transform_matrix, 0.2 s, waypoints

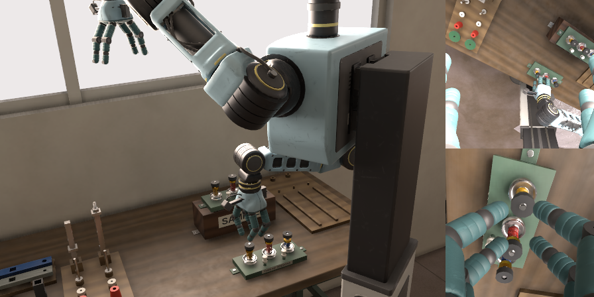R 239 13 119, 0 0 -100, 96 -29 0, 20, tips 19 -17 131, 19 19 131, -19 17 132, -19 -19 131. L 559 117 606, 0 0 -100, 0 -100 0, 112, tips 19 66 131, 19 -66 131, -19 -66 131, -19 66 131. Base. Camera -323 847 777, 57 -73 -37, -80 -59 -5
right matrix: 0.285 0.958 0.002 0.239 0.958 -0.285 0.002 0.013 0.003 0.001 -1.000 0.119; gripper: 0.020; thumb: 0.019 -0.017 0.131; index: 0.019 0.019 0.131; middle: -0.019 0.017 0.132; ring: -0.019 -0.019 0.131
left matrix: 1.000 0.000 -0.002 0.559 0.000 -1.000 0.000 0.117 -0.002 0.000 -1.000 0.606; gripper: 0.112; thumb: 0.019 0.066 0.131; index: 0.019 -0.066 0.131; middle: -0.019 -0.066 0.131; ring: -0.019 0.066 0.131
base: 0.000 0.000 0.000

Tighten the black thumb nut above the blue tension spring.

right matrix: -0.215 0.977 -0.001 0.221 0.977 0.215 0.003 0.003 0.003 0.000 -1.000 0.133; gripper: 0.016; thumb: 0.019 -0.018 0.131; index: 0.019 0.016 0.131; ring: -0.019 -0.016 0.131
left matrix: 1.000 -0.001 -0.001 0.559 -0.001 -1.000 0.000 0.116 -0.001 0.000 -1.000 0.606
